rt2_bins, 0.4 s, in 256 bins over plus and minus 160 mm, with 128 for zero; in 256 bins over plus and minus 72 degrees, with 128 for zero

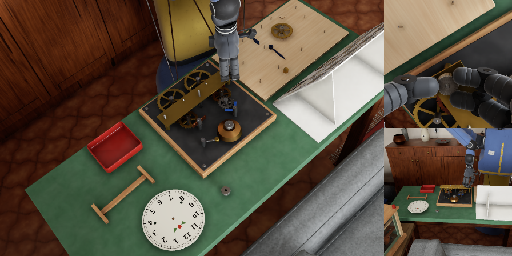R 623 -145 914, -1 0 -100, 95 -30 -1, 14, tips 0 -22 158, 15 15 160, -15 13 160. Camera 1396 -490 1929, -52 13 -84, 39 91 -10

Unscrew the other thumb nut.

0 128 128 128 128 128 125 235 128 125 129 128 132 130 128 131 130
